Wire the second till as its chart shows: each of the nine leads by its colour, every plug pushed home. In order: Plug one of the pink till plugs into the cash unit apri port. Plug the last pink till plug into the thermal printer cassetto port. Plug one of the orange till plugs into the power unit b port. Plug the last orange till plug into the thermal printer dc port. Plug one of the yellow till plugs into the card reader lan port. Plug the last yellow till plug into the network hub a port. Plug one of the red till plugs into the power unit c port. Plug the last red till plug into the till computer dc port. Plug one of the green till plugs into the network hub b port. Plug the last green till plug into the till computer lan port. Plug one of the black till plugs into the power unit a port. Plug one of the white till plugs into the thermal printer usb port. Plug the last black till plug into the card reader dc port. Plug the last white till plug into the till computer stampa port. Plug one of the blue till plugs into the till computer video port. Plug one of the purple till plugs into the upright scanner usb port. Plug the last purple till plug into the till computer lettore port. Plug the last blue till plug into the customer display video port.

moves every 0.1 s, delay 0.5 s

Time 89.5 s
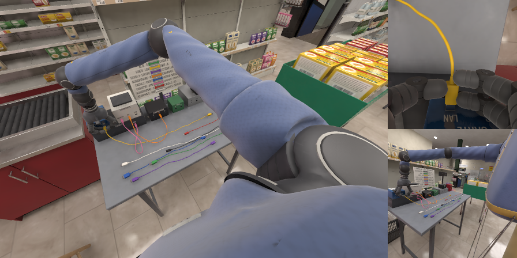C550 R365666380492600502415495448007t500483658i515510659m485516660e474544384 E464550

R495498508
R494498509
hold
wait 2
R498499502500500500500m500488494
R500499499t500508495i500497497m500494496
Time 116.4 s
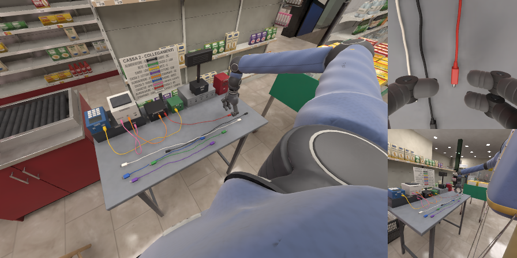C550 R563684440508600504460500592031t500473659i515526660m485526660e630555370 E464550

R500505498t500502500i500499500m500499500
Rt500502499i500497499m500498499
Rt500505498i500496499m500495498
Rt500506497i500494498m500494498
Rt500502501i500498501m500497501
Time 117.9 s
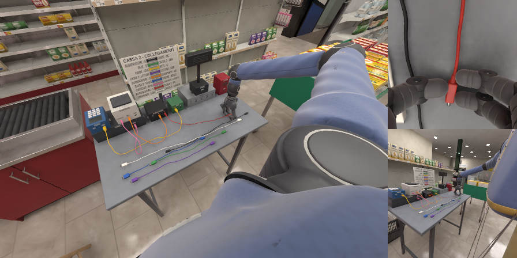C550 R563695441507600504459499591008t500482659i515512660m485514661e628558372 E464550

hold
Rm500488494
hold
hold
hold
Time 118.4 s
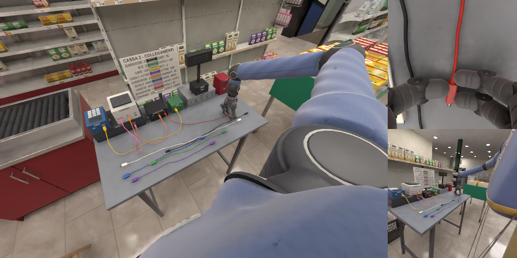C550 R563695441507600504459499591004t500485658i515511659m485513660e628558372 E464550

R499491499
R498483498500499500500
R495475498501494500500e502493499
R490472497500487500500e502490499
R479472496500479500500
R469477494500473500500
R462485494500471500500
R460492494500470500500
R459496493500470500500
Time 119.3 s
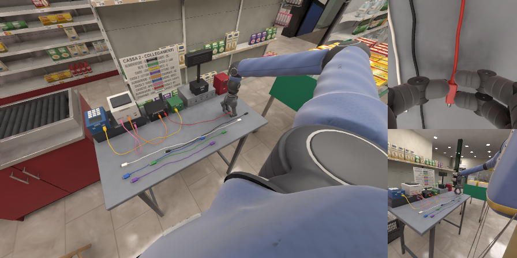C550 R561686441506600506450498587004t500485658i515511659m485513660e630555370 E464550

R458498493500470501500
R459498493500470501500e479497515
R459498494500470500500e477497515
R458498497500470501500e475499516
R459501501499470501500
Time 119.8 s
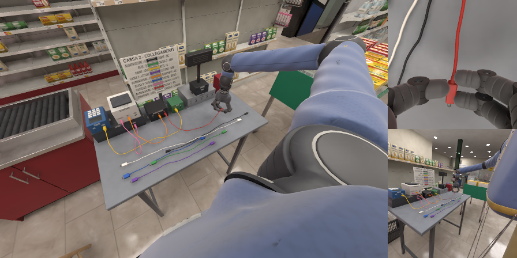C550 R541679438502600508413498549004t500485658i515511659m485513660e624554375 E464550

R461502509499470501500
R463504515500470500500
R467505522500470501500
R472506526500471501500
R478506527500479501500e466501515
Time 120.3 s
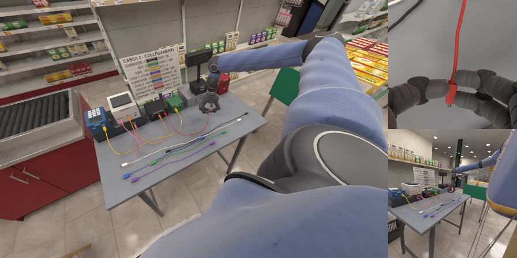C550 R519680437497600507400497494004t500485658i515511659m485513660e611552384 E464550

R483505524501489500500
R487503520501496500500
R491502514
R495501508
hold
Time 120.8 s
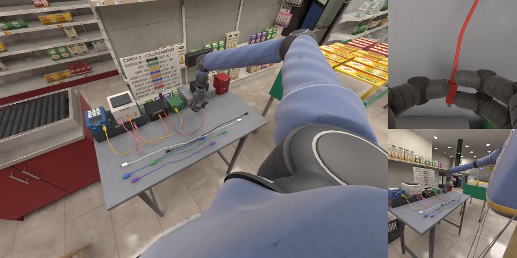C550 R503684448493600502416495446004t500485658i515511659m485513660e592553392 E464550

R500498498501500500500
hold
R499498499501500500500
R497498501
R495498502501500500500
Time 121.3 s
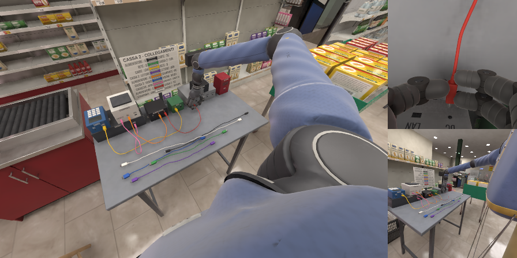C550 R499685456493600503418496443004t500485658i515511659m485513660e585553395 E464550

R494498503
R495498503501500500500
R496498504
R497498505
R497498505
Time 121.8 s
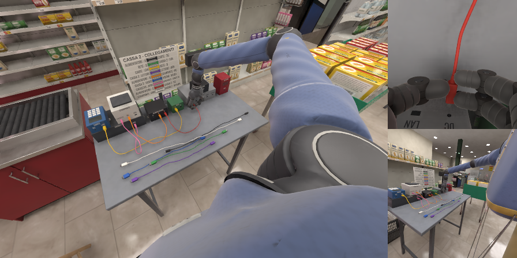C550 R497685456493600504418496443004t500485658i515511659m485513660e585553395 E464550

R497498503
R498498501
hold
hold
R497497502
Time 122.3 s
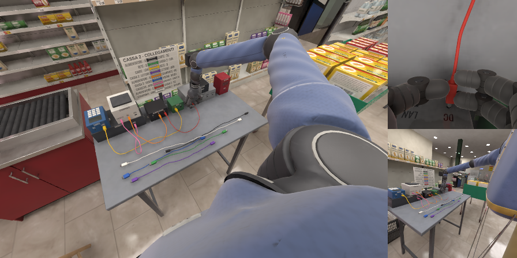C550 R495685460493600505418497443004t500485658i515511659m485513660e582554396 E464550

R495497505
R494497507
R494497507
R494497506
hold
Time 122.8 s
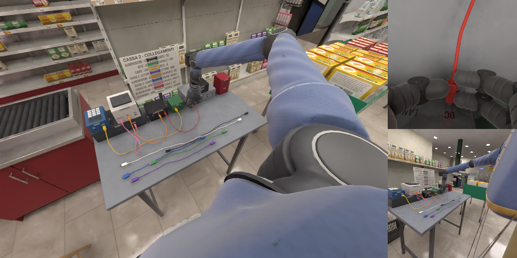C550 R495685460493600504418497443004t500485658i515511658m485513660e580554396 E464550

hold
R498497501t500511494i500493497m500490495
R500498499t500501498i500503499m500500497
R500498498t500490501i500511501m500510499
Rt500485500i500511501m500511499
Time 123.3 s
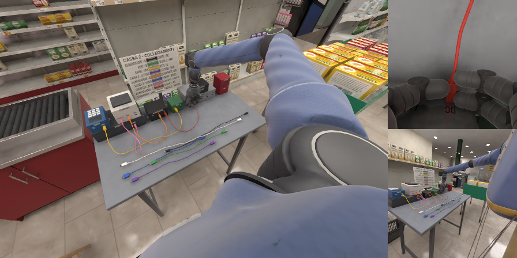C550 R493685462493600504418497443004t500485658i515511658m485513660e578554397 E464550

R499495498t500484501i500516502m500514501
R500493497t500492500i500510501m500514501
R501488494t500498500m500512501
R504484491m500507501e505492499
R507479487m500499500
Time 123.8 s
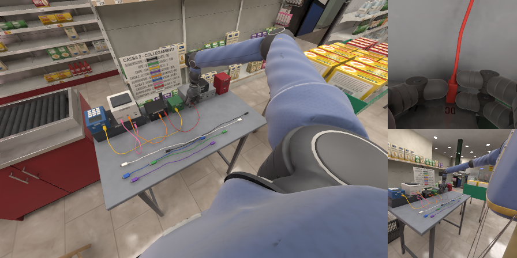C550 R494685462493600505418497443019t500477659i515519659m485519659e579554396 E464550

R510476481m500496500
R516479472500503499500
R520481465500507499500m500497500
R523488461500517500500
R525494459500526500500e534501485
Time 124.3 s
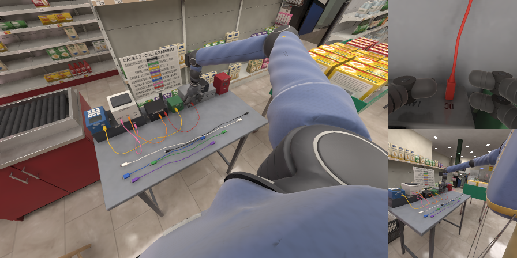C550 R496680459492600505418497442039t500470659i515529660m485533660e584551395 E464550

R527498460499531500500
R528499462499531500500
R530501463499531499500
R532501464499531499500
R532502465499531500500e528503483
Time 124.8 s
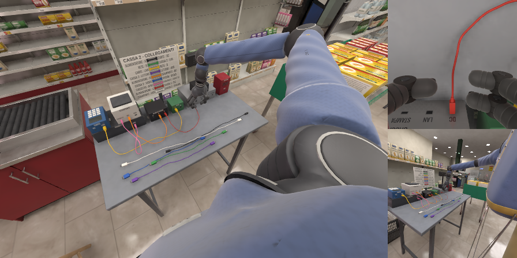C550 R507672441495600508407498464036t500470659i515529660m485529660e602549388 E464550

R532502465500531500500e526503482
R532502465500531499500e524503483
R532503466499531499500e525503482
R531504466499531499500e524504482
R530505468499530499500e522505482
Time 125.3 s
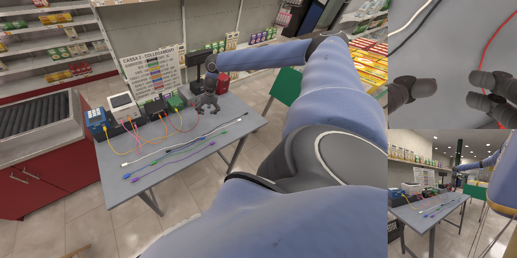C550 R524673422500600509402498522036t500470659i515529660m485528660e619552379 E464550

R526509472499526499500e519503485
R521512477499522500500
R513514485500515500500
R507514492500508499500
R502508496
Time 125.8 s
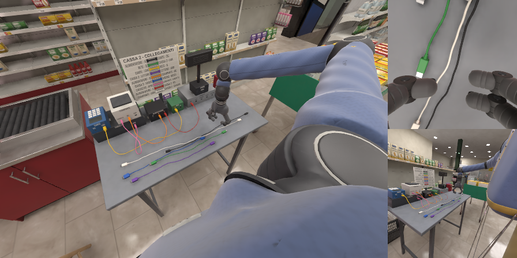C550 R541676405506600507430499572036t500470659i515529660m485528660e632553369 E464550

hold
hold
R500498499
R500500499t500504500i500496500m500496500
R499507499500500501500i500495500m500495500
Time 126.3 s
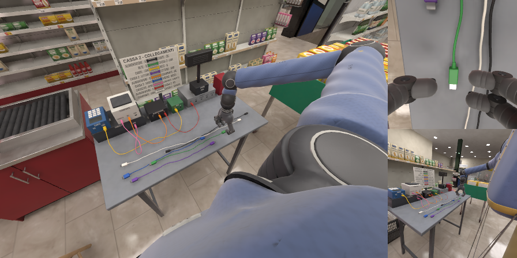C550 R547683398508600505450500586036t500470659i515529660m485528660e635555366 E464550

R499514500500499501500t500504500i500495500m500495500
R500519500t500503500i500496500m500496500
R500520500500499501500t500503500m500498500
R500517500t500499500i500499500
R500512499t500503498i500496499m500496499
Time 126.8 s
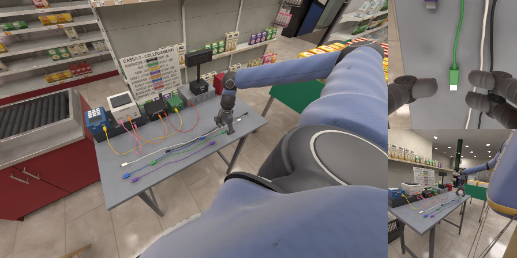C550 R547685398508600505449499586031t500472659i515526660m485526660e635555366 E464550

R500505498t500500499i500499500m500499500
Rt500503498i500497499m500497499
Rt500500501i500502502m500502501
hold
Rt500503502i500498502m500497501
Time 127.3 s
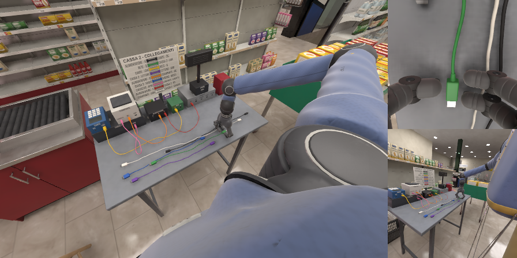C550 R547695399507600505448499586024t500475658i515522660m485522660e633557368 E464550

Rt500505500i500497501m500495500
Rt500505500i500496501
Rt500504500i500496501m500494500
Rt500503500i500496501m500495500
Rt500498500i500496501m500500499
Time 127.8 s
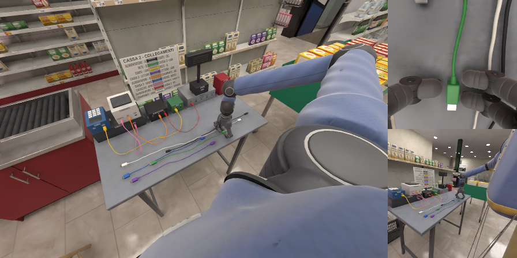C550 R547695399506600505448499586021t500477658i515520659m485521660e633558368 E464550

Ri500496501m500501499
Ri500496501
Ri500496501
Rt500501500i500501501
Rt500506498i500498499m500496498
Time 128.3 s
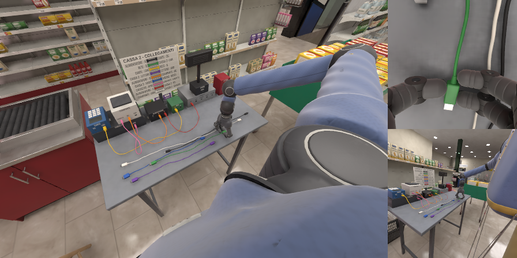C550 R547695399506600505448499586011t500482659i515514659m485516661e633558368 E464550

Rt500511495i500495497m500492496
Rt500514493i500490495m500488495
Rt500513493m500489495
Rm500489495
Rt500513493m500489495
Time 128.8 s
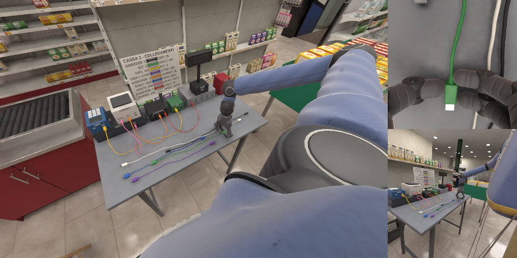C550 R547695399506600505448499586011t500480658i515511659m485516660e633558368 E464550

Ri500490495
R500498499
R500491499
R499482499500498500500
R499472498500492500500
R498465499501484500500
R493460501501476500500
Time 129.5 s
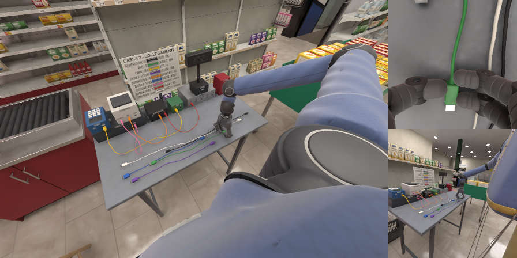C550 R547695399506600505448499586007t500483658i515510659m485515660e633558368 E464550

R486459504500471501500
R476465509500468501500e496492505
R467474512500467500500e486492515
R460484515500467501500e477493521
R457493516500468501500e474496521
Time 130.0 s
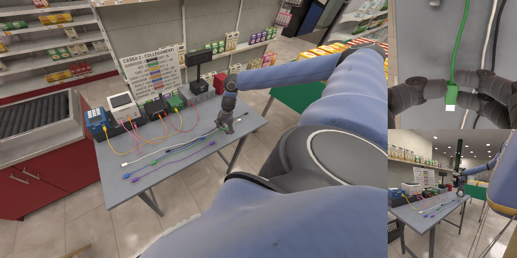C550 R547682399505600507435498576007t500483658i515510659m485515660e638555364 E464550

R457497517500468501500
R458498516500468501500
R458498516500468502500
R457500516500468502500
R457504516500469502500
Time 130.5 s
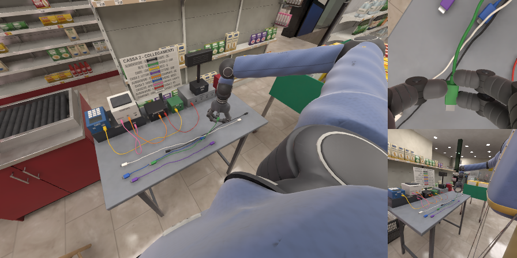C550 R531669405498600508403496525007t500483658i515510659m485515660e629551372 E464550

R456509517500472501500e460500524
R457519522500483501500e455504523
R459527527500494501500e453510522
R466527531e458512517
R472520535e462511514
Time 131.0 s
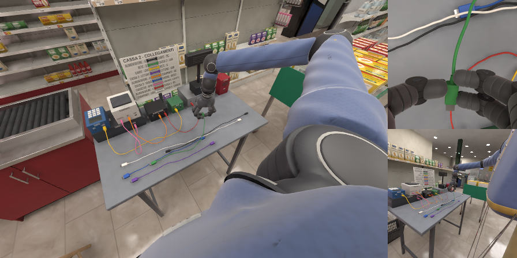C550 R508669415492600504406494465007t500483658i515510659m485515660e611551384 E464550

R478512533e467507511
R483508529e473507508
R486505523
R490505516
R494500509
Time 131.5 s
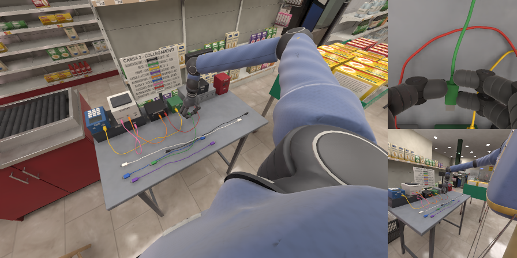C550 R487681429491600500416492446007t500483658i515510659m485515660e587554394 E464550

hold
hold
R501498498501500500500
hold
R499499500
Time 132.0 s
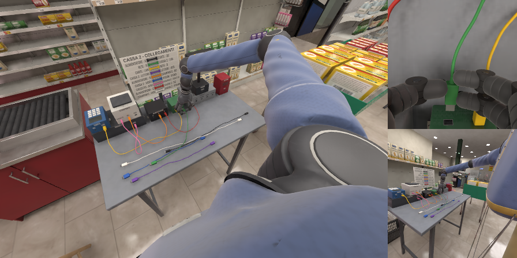C550 R479686442490600500416492447007t500483658i515510659m485515660e576556397 E464550

R497499503501500500500
R494498507502500500500
R494498508
R495499506
R497499504
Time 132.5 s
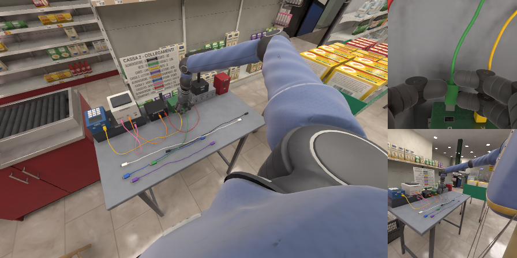C550 R478686443490600501416492447007t500483658i515510659m485515660e576556397 E464550

R498499504
hold
R499499500
hold
hold
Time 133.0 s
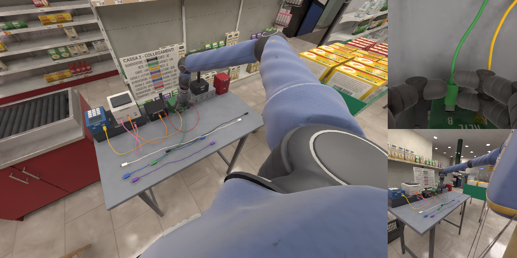C550 R476686447490599503416493446007t500483658i515510659m485515660e573556398 E464550

R497499503
R495499506
R494499508
R494499508
R494499507
hold
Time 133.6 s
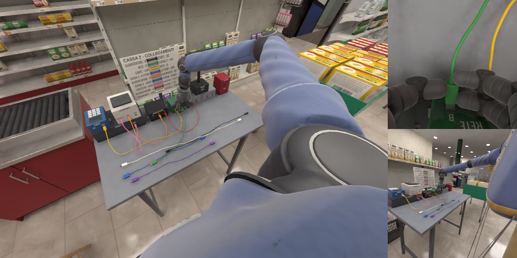C550 R475686448490599503416493446007t500483658i515510659m485515660e572557399 E464550

hold
R497499504
hold
hold
R498499501t500511494i500492497m500490495
